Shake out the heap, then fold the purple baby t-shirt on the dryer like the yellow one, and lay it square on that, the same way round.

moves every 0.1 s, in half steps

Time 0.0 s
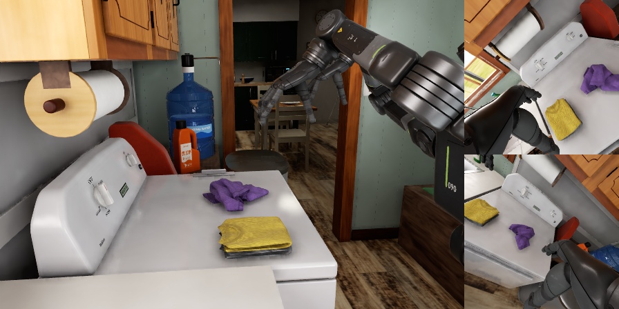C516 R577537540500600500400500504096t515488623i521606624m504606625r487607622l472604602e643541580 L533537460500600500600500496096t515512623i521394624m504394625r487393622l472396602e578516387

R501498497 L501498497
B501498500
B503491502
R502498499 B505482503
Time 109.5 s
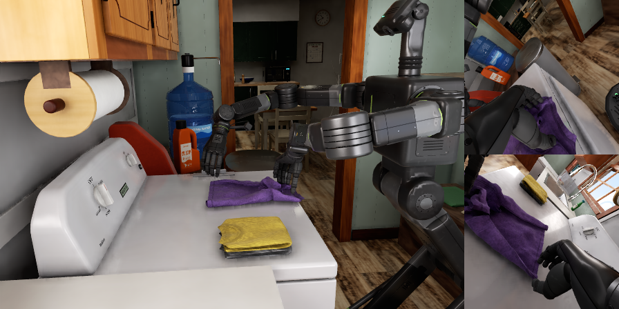C516 R483602558486599499485497401032t515523624i521570626m504570625r487571622l472573609e556540620 L546607530488599499510500400073t515496625i521409626m504407625r488409621l472407607e560542431

L502510492t500500499i500501500r499500500l500501501
L502510494t500497500i500502500m500503500r500504500l500503501
L502508494t500493500i500505500m500506500r500506500l500505501
L502508494t500493500i500505500m500504500
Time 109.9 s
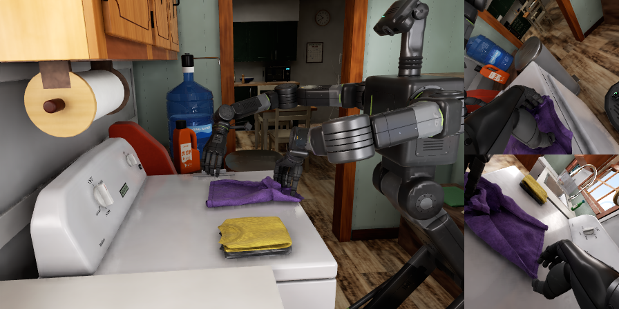C516 R483602557486599499485497401032t515523624i521570626m504570625r487571622l472573609e556540620 L546609529488599499510500400063t515490625i521413626m504410625r488414621l472412609e561543430

L502508494t500496500m500503500r500504500l500504500
L502506496i500502500m500504500r500505500l500505500
Lr500505500
Ll500503500
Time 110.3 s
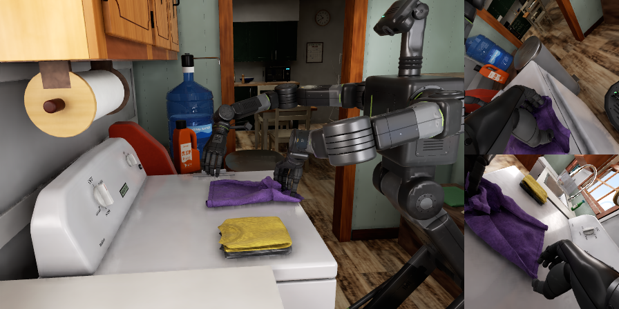C516 R483602557486599499485497401032t515523624i521570626m504570625r487571622l472573609e556540620 L546610528488599499510500400055t515486625i521417626m504415625r488420621l472418609e561544429

Li500502500m500502500r500502500l500502500
Lr500502500
Ll500501500
Lm500501500r500502500l500502500
R502498498t500502500i500497500m500497500r500497500l500497500 Li500501500
R502502498t501504500m500499500 Lm500501500
R502506498t501511498i500494499m500497499
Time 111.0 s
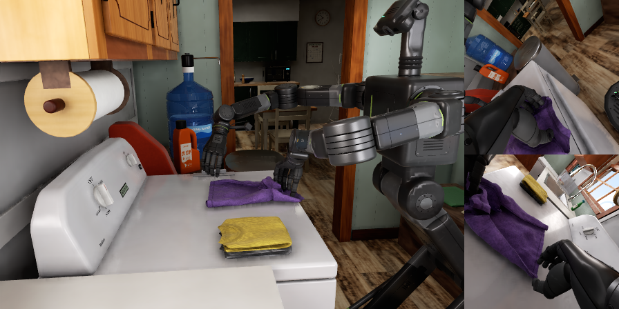C516 R483602557486599499485497401028t515525624i521568626m504568625r487569622l472571609e556540620 L546610528488599499510500400053t515486625i521418626m504418625r488423621l472422609e561544429

R502512496t500501500i500499500m500499500 L502500498i500501500m500501500
R500516496i500501500 Lr500501500
R500520496e494506492 L502502498
R500522496 Li500501500
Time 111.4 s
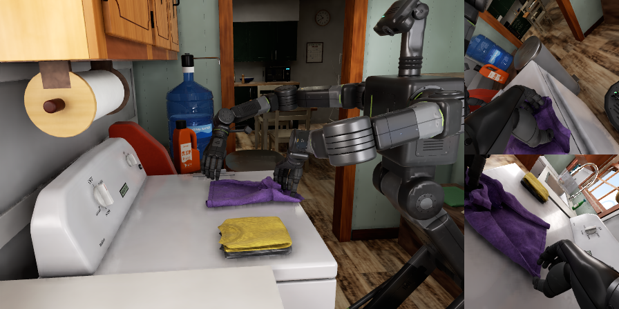C516 R483606557486599499485497401026t515527624i521567625m504568625r487568622l472570609e556542619 L546611528488599499510500400052t515486625i521418626m504418625r488424621l472422609e561544429

R500522496 L502502498
R502520498 Ll500501500
R502514498 L502504498
R502508498 Li500501500m500501500
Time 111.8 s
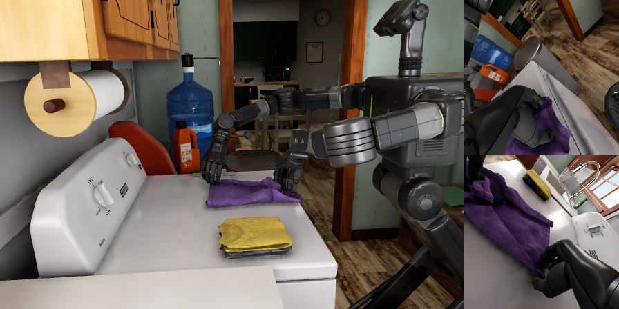C516 R483610557486599499485497401026t515526624i521567625m504568625r487568622l472570609e555544618 L546611528488599499510500400052t515486625i521419626m504418625r488424621l472422609e561545429

R502504498
hold
hold
hold
Rt500504500i500495500m500495500r500495500l500495500
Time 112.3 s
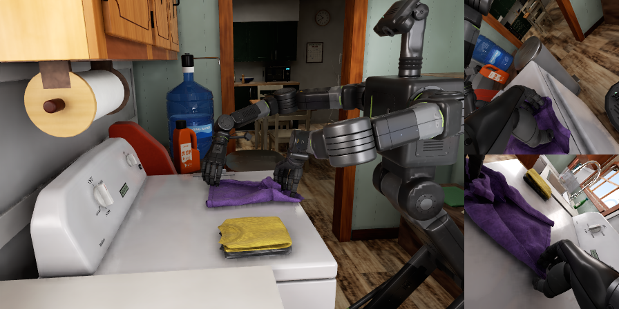C516 R483611557486599499485497401026t515526624i521567625m504567625r487568622l472570609e555545618 L546611529488599499510501400052t515486625i521419625m504419625r488424621l472422609e561545429

hold
Rt500504500i500495500m500495500r500495500l500495500
Rt500503500i500495500m500495500r500495500l501494500
Rt500503500i500495500m500495500r500495500l501494500
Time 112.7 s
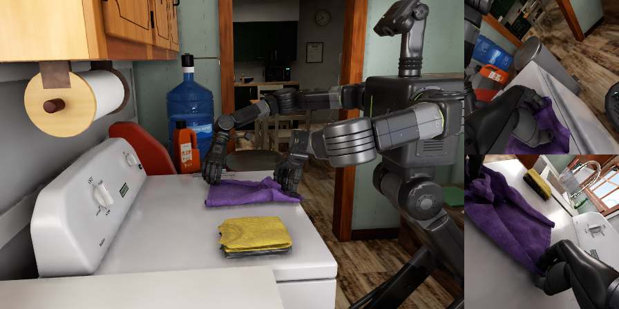C516 R483611557486599499485497401014t515531624i521560626m504560625r487561622l472562609e555545618 L546611528488599499510501400052t515486625i521419625m504419625r488424621l472422609e561545429

Rt500503500i500495500m500495500r500494500l500495500
Rt500504500i500495500m500495500r500494500l500495500
Rt500504500i500494500m500495500r500494500l500495500
Rt500504500i500494500m500494500r500494500l500495500
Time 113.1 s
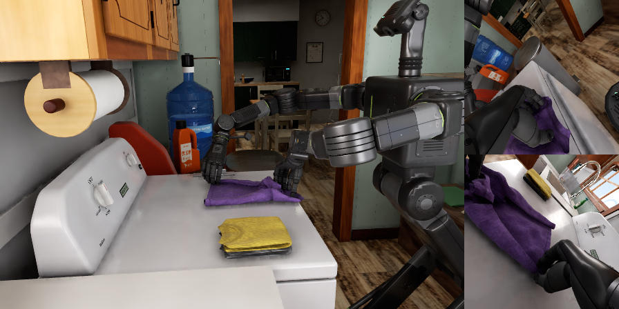C516 R483611557486599499485497401004t515536624i521554626m504554626r487553622l472556609e555545618 L546611528488599499510501400052t515486625i521419625m504419625r488424621l472422609e561545429

Rt500504500i500494499m500494500r500494500l500495500
Rt500504500i500493498m500494499r500495500l500494500
Rt500505500
Rt500506500
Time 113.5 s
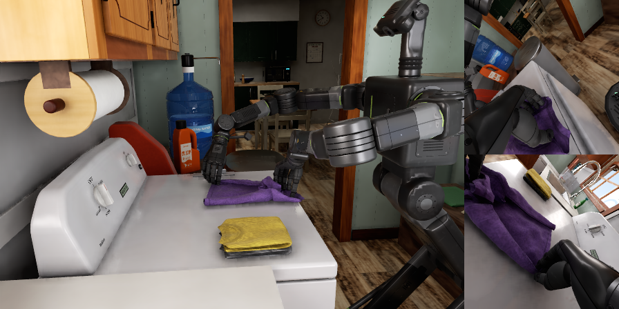C516 R483611557486599499485497401000t515537625i522551626m504549626r487547622l472549609e555545618 L546611528488599499510501400052t515486625i521419625m504419625r488424621l472422609e561545429

Rt501508498
Rt502523491i498488495m501493497
Rt504535482i497481491m501489494
Rt505538480i497478490m501488494
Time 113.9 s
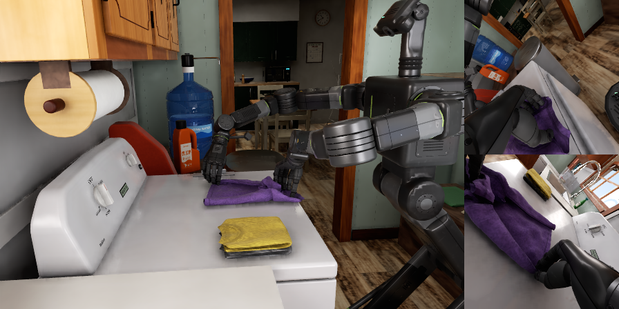C516 R483611557486599499485497401000t515539625i522550626m506549626r487547622l472549609e555545618 L546611528488599499510501400052t515486625i521419625m504419625r488424621l472422609e561545429

hold
hold
Rt505538479
R500498498i497479489
hold
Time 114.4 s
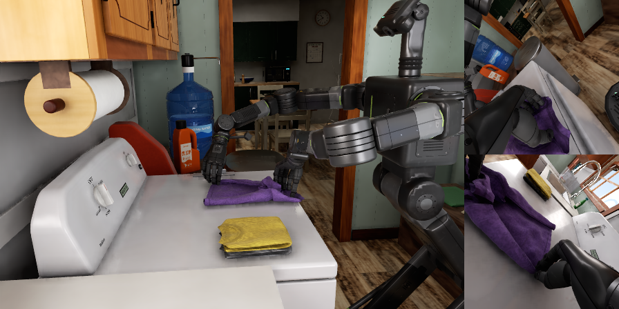C516 R483611557486599499485497401000t515539625i521550626m506549626r487547622l472549609e555545618 L546611529488599499510501400052t515486625i521419625m504419625r488424621l472422609e561545429

hold
Ri497478489
Rt505537480
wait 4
R502494498
R500488498500498500500
